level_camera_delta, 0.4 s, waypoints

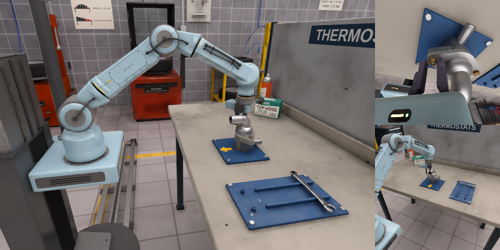R 223 344 825, -1 100 0, 69 1 -73, 20. Base. Camera 440, 0 39 92, 100 0 0

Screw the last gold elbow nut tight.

R503499508500396499499 B500500500
